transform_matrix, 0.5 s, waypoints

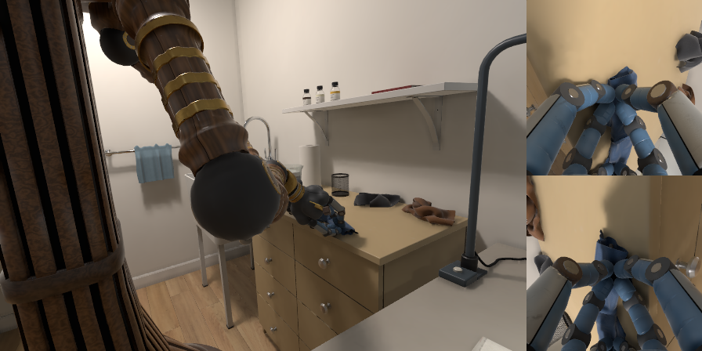R 582 -194 169, 72 -12 -68, -36 77 -52, 8, tips 0 -14 179, 14 -1 178, 0 14 178, -15 0 179. L 608 -41 168, 72 -12 -68, 59 62 51, 8, tips 0 15 179, 13 1 178, -1 -13 178, -15 0 179. Base. Camera 0 -781 494, 48 86 -18, 86 -50 -7
right matrix: -0.591 -0.361 0.722 0.582 -0.622 0.774 -0.121 -0.194 -0.515 -0.520 -0.682 0.169; gripper: 0.008; thumb: 0.000 -0.014 0.179; index: 0.014 -0.001 0.178; middle: 0.000 0.014 0.178; ring: -0.015 0.000 0.179
left matrix: -0.363 0.591 0.720 0.608 0.774 0.622 -0.120 -0.041 -0.519 0.513 -0.683 0.168; gripper: 0.008; thumb: 0.000 0.015 0.179; index: 0.013 0.001 0.178; middle: -0.001 -0.013 0.178; ring: -0.015 0.000 0.179
base: 0.000 0.000 0.000

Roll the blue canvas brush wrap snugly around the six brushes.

right matrix: -0.645 -0.416 0.642 0.585 -0.612 0.783 -0.108 -0.197 -0.457 -0.463 -0.759 0.168; gripper: 0.040; thumb: 0.000 -0.029 0.179; index: 0.035 0.002 0.179; middle: 0.002 0.036 0.180; ring: -0.031 0.000 0.179
left matrix: -0.416 0.645 0.641 0.612 0.785 0.611 -0.105 -0.038 -0.459 0.459 -0.760 0.167; gripper: 0.041; thumb: 0.000 0.029 0.179; index: 0.037 -0.002 0.180; middle: 0.003 -0.037 0.180; ring: -0.029 0.000 0.179
